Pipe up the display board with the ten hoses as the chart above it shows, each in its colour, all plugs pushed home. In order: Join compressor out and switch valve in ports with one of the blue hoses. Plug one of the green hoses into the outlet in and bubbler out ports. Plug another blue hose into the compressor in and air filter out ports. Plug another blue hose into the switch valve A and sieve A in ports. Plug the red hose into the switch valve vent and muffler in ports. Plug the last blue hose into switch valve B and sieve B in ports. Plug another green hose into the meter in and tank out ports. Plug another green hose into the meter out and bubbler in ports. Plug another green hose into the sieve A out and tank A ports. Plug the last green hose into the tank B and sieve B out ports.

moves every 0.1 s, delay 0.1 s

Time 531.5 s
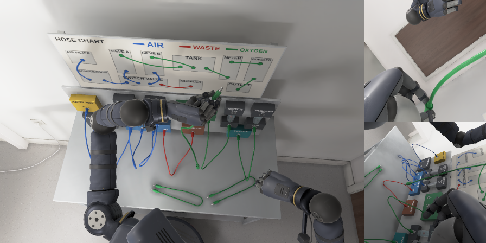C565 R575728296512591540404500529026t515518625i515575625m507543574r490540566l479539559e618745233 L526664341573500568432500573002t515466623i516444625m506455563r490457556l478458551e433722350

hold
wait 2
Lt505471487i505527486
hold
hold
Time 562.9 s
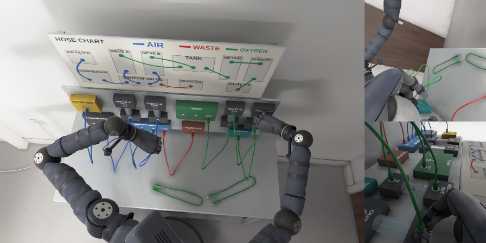C565 R592774379503560580400500504001t518536624i517557626m507545563r490543556l478542551e600766270 L474771344526591533420500560019t515477624i515429626m506457574r490460566l478461559e374754326

R500501499500500500500
R499501497 L501501504
R499500497
hold
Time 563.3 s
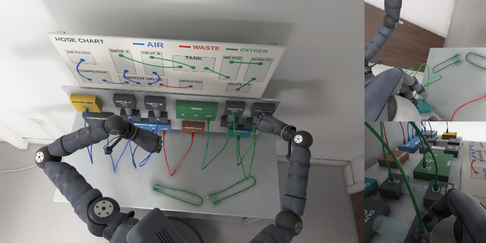C565 R592774379503559580400500503001t516535624i516557625m507545563r490543556l478542551e602767268 L474771346525591533420501560019t515477624i515429626m506457574r490460566l478461559e374754326

hold
Ri506471485
R500500498
Rt502522491i504477490
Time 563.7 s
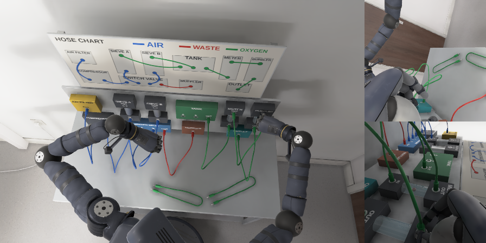C565 R592774379503559580400500504001t516535624i516557625m507545563r490543556l478542551e602767268 L474771346526591533420501560019t515477624i515429626m506457574r490460566l478461559e374754326

R500499498t501508498i501492498
R499499498499500500500t500499500i500501500
Rt500498500i499501499
Rt501497499i500502499
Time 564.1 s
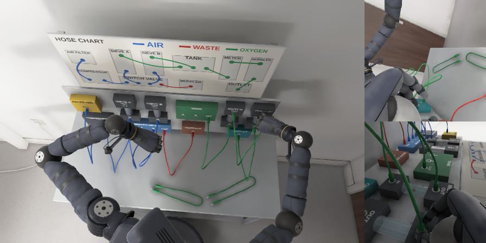C565 R592774378503560580400500504004t515533624i516559626m507545563r490543556l478542551e602767268 L474771346526591533420501560019t515477624i515429626m506457574r490460566l478461559e374754326

R500500499t501497500i500503500
Rt500490500i499511500m500499505r500498504l501498503
Rt499492501m500499504r500499504l500499503
Rm500499507r500498507l501498505
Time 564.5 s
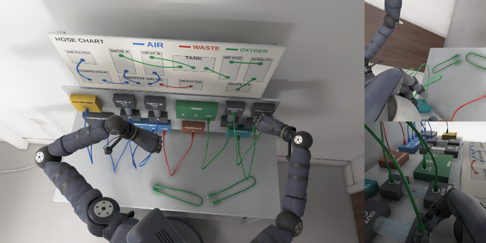C565 R592774378503560580400500504014t516526624i515567625m507544565r490542558l478541553e602767268 L474771346526591533420501560019t515477624i515429626m506457574r490460566l478461559e374754326

Ri500502500m500500504r500500504l500499503
Rr500501503
Rm500500502r500500502l500500502
R500499500m500500502r500500502
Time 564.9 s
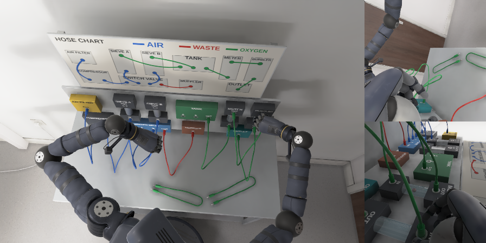C565 R592774378503560580400500504019t515523625i515571625m507544570r490542564l478539557e602767268 L474771346526591533420501560019t515477624i515429626m506457574r490460566l478461559e374754326

R500496499m500500502
R500493497m500500502r500499501l501500502
R500487493m500500502r500499501
R501480490
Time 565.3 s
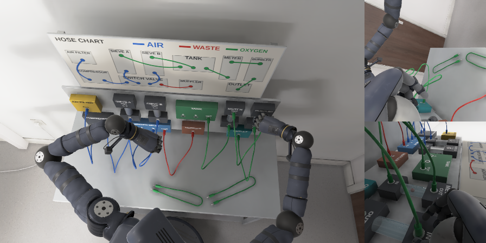C565 R592773377503560580400500504019t515523625i515571625m507543573r490541565l479539559e602766268 L474771346526591533420501560019t515477624i515429626m506457574r490460566l478461559e374754326

R503474485
R504471480
R502475471497501500500
R498482462495503500500e518493470
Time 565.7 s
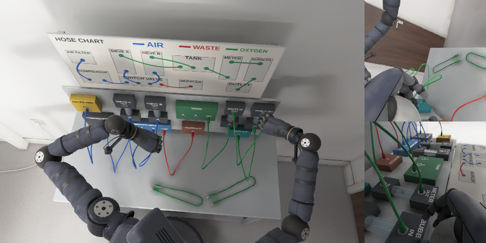C565 R593760368504561579400500504019t515523625i515571625m507543574r490540566l479539560e607762262 L474771346526591533420501560019t515477624i515429626m506457574r490460566l478461559e374754326

R493492452492504501500
R488501445490505501500
R484508441489505502500
R482511440488506502500
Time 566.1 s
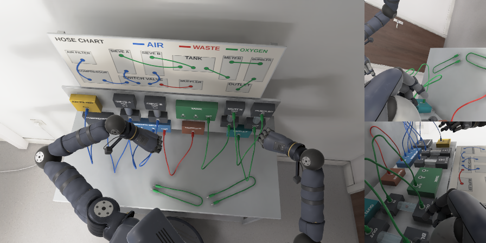C565 R589760345509571570401500512019t515523625i515571625m507543574r490540566l479539560e615762244 L474771345526591533420501560019t515477624i515429626m506457574r490460566l478461559e374754326

R482513439487506502500e511496451
R482513438487506503500e508492451
R482512438487506503500e505491451
R482512440487506503500e502489451
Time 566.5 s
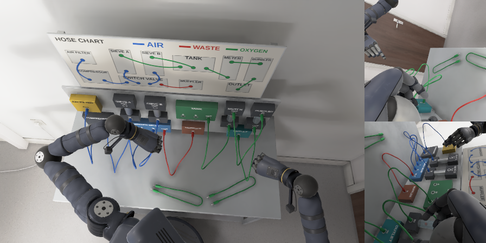C565 R581766318513583555402501521019t515523625i515571625m507543574r490540566l479539560e619760222 L474771346526591533420501560019t515477624i515429626m506457574r490460566l478461559e374754326

R484511446488505503500
R487510454490504503500
R491508467493503503500
R494504480495502502500
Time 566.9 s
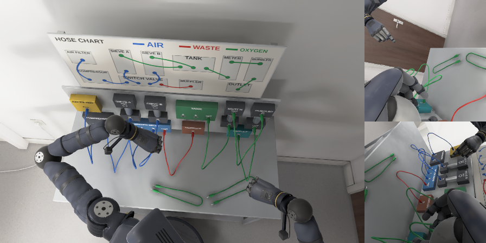C565 R576770299513589543404501527019t515523625i515571625m507543574r490540566l479539560e618756208 L474771345526591533420501560019t515477624i515429626m506457574r490460566l478461559e374754326

R497502491
hold
hold
R500500500
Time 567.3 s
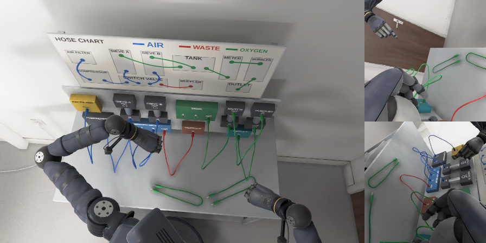C565 R575771295512591540404501528019t515523625i515571625m507543574r490540566l479539560e617754203 L474771346526591533420501560019t515477624i515429626m506457574r490460566l478461559e374754326

Rt500503500i500496500
R498499500499496501500t500508499i500493499
R496499501498491501500t500503500i500497500
R493500502496485501500t500509498i501492498r500500499l500500499
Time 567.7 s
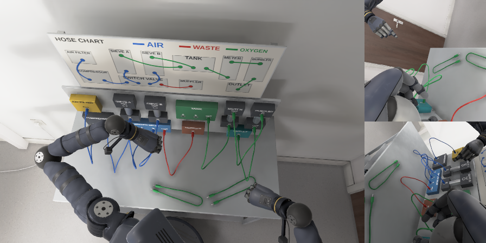C565 R574770295509591540403500522012t515528624i515566625m507543574r490540566l479539560e618755205 L474771345526591533420501560019t515477624i515429626m506457574r490460566l478461559e374754326

R491500502494478500500t500498500i500501500r500500501l500499500
R488500503492472500500r500500501
R485500503491468499500l500500501e500510555
R483501503491466498500e496505558
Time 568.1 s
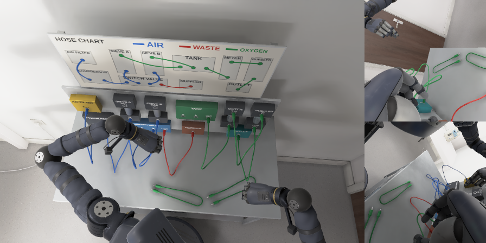C565 R570771295497595532401500489012t515527624i515566625m507544574r490540566l479538560e619759218 L474771345525591533420501560019t515477624i515429626m506457574r490460566l478461559e374754326

R482502504491466497500
R482504504492466496500e490498553
R482507503492466495500e490488545
R482510502493466494500e489478541
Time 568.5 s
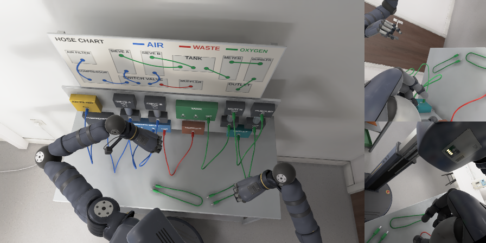C565 R562772296489598516419500442014t515527624i515567625m507544574r490540566l478539560e616761242 L474771346525591533420501560019t515477624i515429626m506457574r490460566l478461559e374754326

R481514502494466493500e487476539
R480520502495467492500e485476537
R480527502496467492500e482479535 Le498498499
R481536502497466492500e480483535
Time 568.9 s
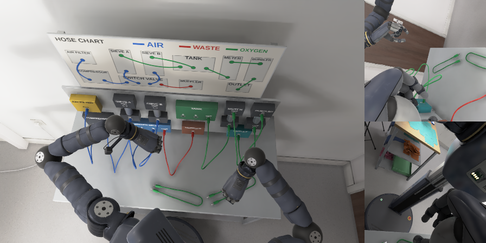C565 R553782297497600502464500407014t515527624i515567625m507544574r490540566l478539560e608749262 L474771346525591533420501560019t515477624i515429626m506457574r490460566l478461559e374754326

R481544501498467492500e476484535
R482551500499469492500e475484533
R484556500500472492500e471485533
R487559500501477494500e471489530
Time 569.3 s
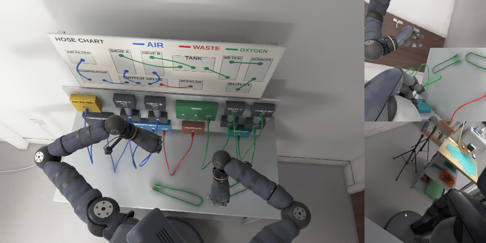C565 R545803297509600501510500400014t515526624i515567625m507544574r490540566l478539560e597742277 L474771346525591533420501560019t515477624i515429626m506457574r490460566l478461559e374753325

R490561499501481495500e475508525
R492563499501485497500e478526520 Le500500500
R493564499501489498500e481538515
R495557500502491498500e485538509
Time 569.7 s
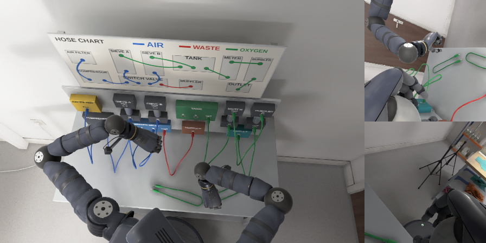C565 R542827297514599504531499405014t515526624i515567625m507544574r490540566l478539560e588747285 L474771346526591533420501560019t515477624i515429626m506457574r490460566l478461559e374753325

R496548499502493498500
R497535499501495499500
R498522499500496500500
R499510500501498500500
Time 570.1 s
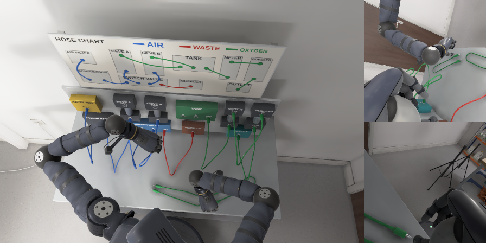C565 R541846297516599506540500408014t515526624i515567625m507544574r490540566l478539560e582761288 L474771346526591533420501560019t515477624i515429626m506457574r490460566l478461559e374753325

hold
R500500500500500500500
hold
hold
R504502501
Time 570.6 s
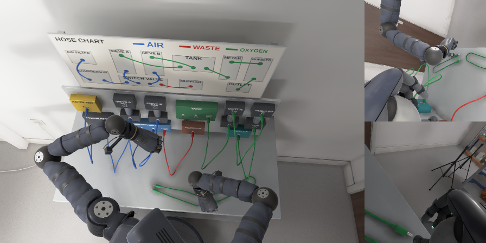C565 R540847297516599507541500409014t515526624i515567625m507544574r490540566l478539560e581763289 L474771346526591533420501560019t515477624i515429626m506457574r490460566l478461559e374753325

R509506502
R514512503
R517515504
R515516504
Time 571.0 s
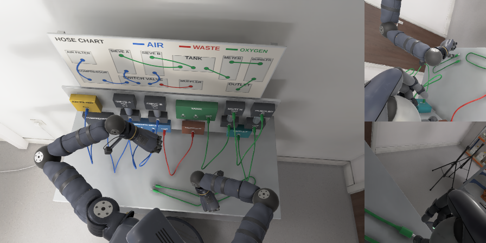C565 R545851298516599507541500409014t515526624i515567625m507544574r490540566l478539560e583765287 L474771346526591533420501560019t515477624i515429626m506457574r490460566l478461559e374753325

R509516502
R504513500
R502509498e501510496
R502506495e504510494
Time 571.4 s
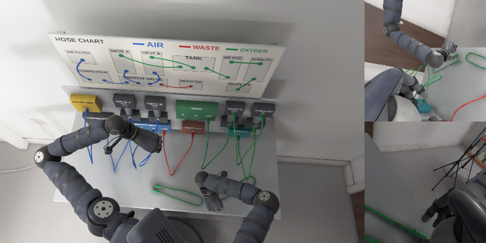C565 R548857299516599507541500409014t515526624i515567625m507544574r490540566l478539560e583768286 L474771346526591533420501560019t515477624i515429626m506457574r490460566l478461559e374753325

R503504493e506508493
R502503495e504506495
R501504498
R499505501
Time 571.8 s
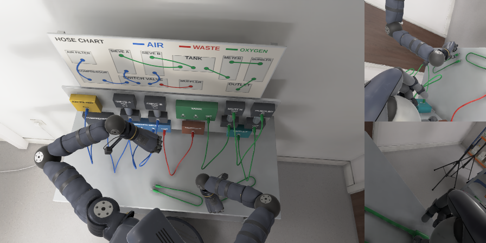C565 R549859297516599507541500409015t516525624i515567625m507544574r490540566l478539560e585771284 L474771345526591533420501560019t515477624i515429626m506457574r490460566l478461559e374753325

R499505502t499501500
R499502502
hold
hold
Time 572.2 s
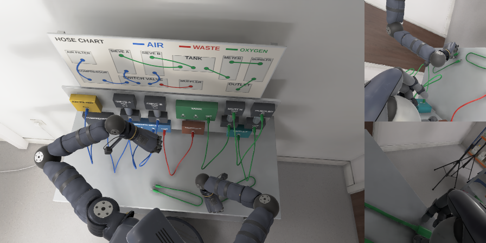C565 R549860298516599507541500409013t515527624i515567625m507544574r490540566l478539560e584772284 L474771345526591533420501560019t515477624i515429626m506457574r490460566l478461559e374753325

R499502501501498500500t500503500i500497500
R498504502501496499500
Rt500503500i500497500
Rt499503500i500496500
R500504501t499503500
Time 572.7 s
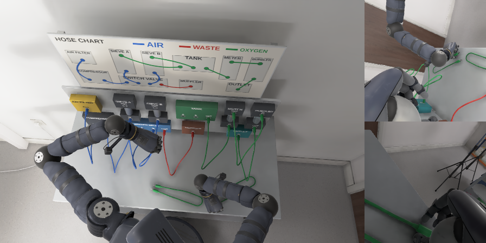C565 R548860298517598508544500410010t516530624i515566625m507544574r490540566l478539560e583772285 L474771345526591533420501560019t515477624i515429626m506457574r490460566l478461559e374753325

Rt499503500i500495500
Rt499504500i500494500
R500504501i500494500
R500501501t500504500i501492499
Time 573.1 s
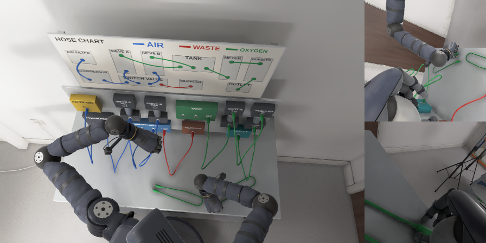C565 R549860298517598508544500410005t515534624i515564626m507544574r490540566l478539560e583772285 L474771345526591533420501560019t515477624i515429626m506457574r490460566l478461559e374753325

R499496502t500504500i501491499
R500487502t501500500i500497499
R500477500500500501500t501512496i502488496m500500499r500500498l501500498
R500466499t502523490i504478490m500500497r500500497l501500497
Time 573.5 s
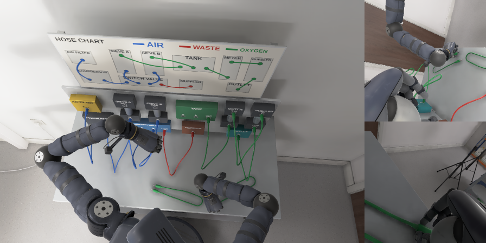C565 R548858299516598508544500410003t515534625i515560626m507544574r490540566l478539560e584770285 L474771346526591533420501560019t515477624i515429626m506457574r490460566l478461559e374753325

R500457499499500501500t503531485i506471485r500500497
R500448502498503503500t504529486m500500497r500500497l501500497e513468497
R500441505498507505500i506471486m500500497r500500497e512457497
R500436508497512507500m500500497r500500497l501500498e513452494
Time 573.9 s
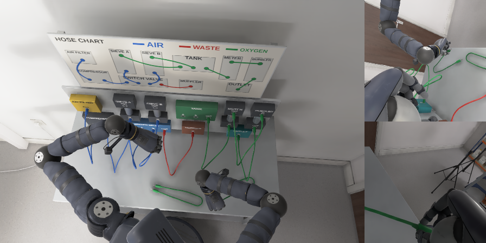C565 R548840299514599507543500410000t515537624i516558625m507544571r490540563l479539557e589760284 L474771345526591533420501560019t515477624i515429626m506457574r490460566l478461559e374753325

R500433510496517510500m500500497r500500497l500500498e514459488
R499430513496522513500e517468482
R499429515497525514500i506470485m500500497r500501497l500500498e517475480
R500430516499526514500e515478480
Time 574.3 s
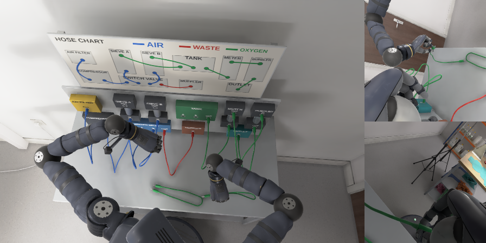C565 R547811303500600501520501402000t515537624i516559626m507544567r490540559l479539554e596742278 L474771346526591533420501560019t515477624i515429626m506457574r490460566l478461559e374753325

R500430516500526515500m500500497l500501498e513478480
R499429515501526515500e511477480
R499429514503526515500m500501498r500501499l500501499e511478478
R498430514504527514500e510484479
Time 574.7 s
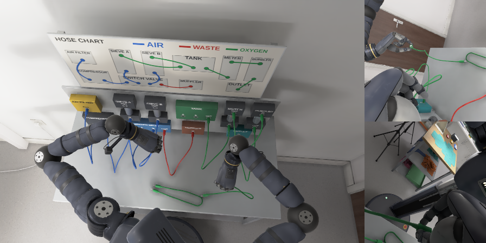C565 R546776310477597506478501403000t515537624i516558626m507544564r490541557l479540552e603729267 L474771346526591533420501560019t515477624i515429626m506457574r490460566l478461559e374753325

R498430513505527514500e509486480
R498430513507526513500r499501499l500501499e507483479
R498430513509526513500e506480478
R497430513510527512500e505485481
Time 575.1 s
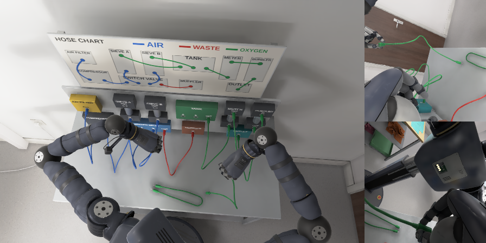C565 R545750316466591523446501416000t515537624i516558626m507545563r490542556l478541551e605724261 L474771346526591533420501560019t515477624i515429626m506457574r490460566l478461559e374753325

R496430512510527511500e503496492
R496431512511526510500e501495494
R496431513512526509500e498483490
R495431513514526507500e494472487
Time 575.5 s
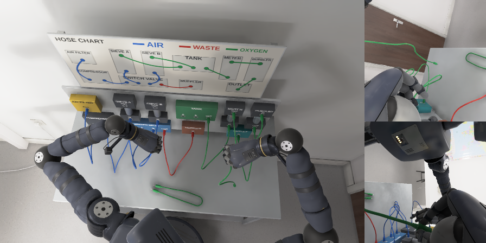C565 R543719322466580550418501443000t515537624i516558626m507545563r490542556l478541551e606720255 L474771345526591533420501560019t515477624i515429626m506457574r490460566l478461559e374753325

R493431512514526505500e490468486
R492431511515526504500e486465486
R492432512515526503500e482463487
R493439512514523502500e479465489
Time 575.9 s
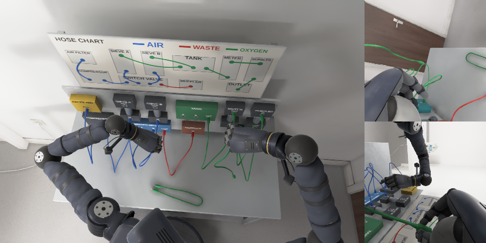C565 R541685329488563577401501483000t515537623i516558626m507545563r490542556l478541551e600702249 L474771345526591533420501560019t515477624i515429626m506457574r490460566l478461559e374753325

R494449511512520500500e478469492
R496464509509515500500e482477495
R498477506506509500500e488485497
R501489503503505499500
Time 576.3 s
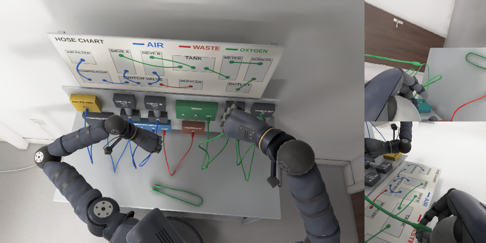C565 R539665333508551586400500509000t515537623i516559626m507545563r490542556l478541551e592692246 L474771346526591533420501560019t515477624i515429626m506457574r490460566l478461559e374753325

hold
hold
hold
R499500500
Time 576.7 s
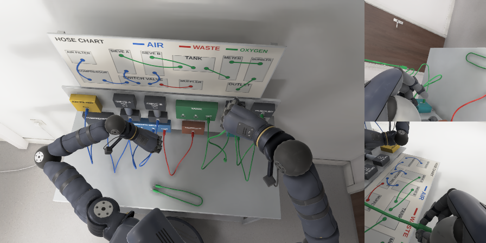C565 R540663334511550586401501512000t515537623i516558626m507545563r490542556l478541551e592691246 L474771346526591533420501560019t515477624i515429626m506457574r490460566l478461559e374753325

hold
hold
hold
hold
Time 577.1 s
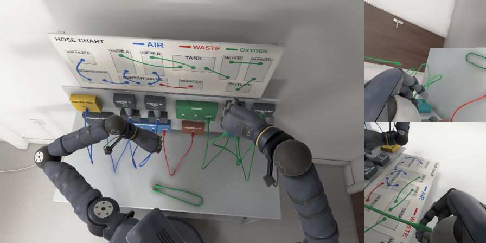C565 R540663334511549586401501512000t515537623i516558626m507545563r490542556l478541551e592691246 L474771346526591533420501560019t515477624i515429626m506457574r490460566l478461559e374753325

hold
hold
hold
hold
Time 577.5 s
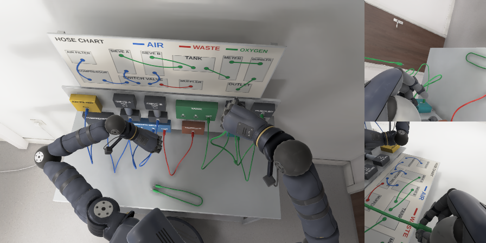C565 R540663334511549586401501512000t515537623i516558626m507545563r490542556l478541551e592691246 L474771346526591533420501560019t515477624i515429626m506457574r490460566l478461559e374753325

hold
hold
hold
hold
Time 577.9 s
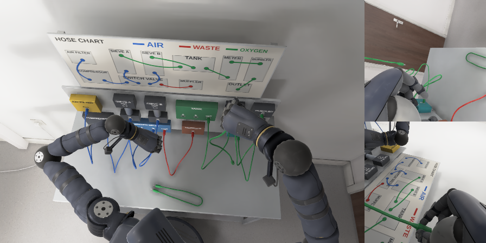C565 R540663334511549586401501512000t515537623i516558626m507545563r490542556l478541551e592691246 L474771346526591533420501560019t515477624i515429626m506457574r490460566l478461559e374753325

hold
hold
hold
hold
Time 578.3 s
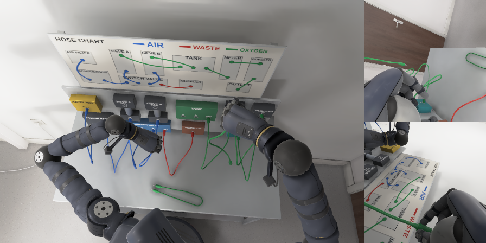C565 R540663334511549586401501512000t515537623i516558626m507545563r490542556l478541551e592691246 L474771346526591533420501560019t515477624i515429626m506457574r490460566l478461559e374753325

hold
hold
hold
hold
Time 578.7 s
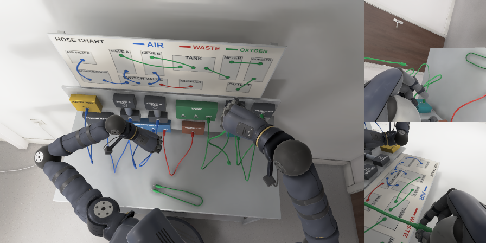C565 R540663334511549586401501512000t515537623i516558626m507545563r490542556l478541551e592691246 L474771346526591533420501560019t515477624i515429626m506457574r490460566l478461559e374753325

hold
hold
hold
hold
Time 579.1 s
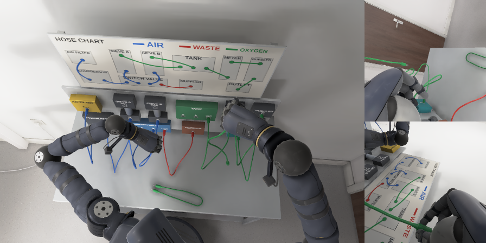C565 R540663334511549586401501512000t515537623i516558626m507545563r490542556l478541551e592691246 L474771346526591533420501560019t515477624i515429626m506457574r490460566l478461559e374753325

hold
hold
hold
hold
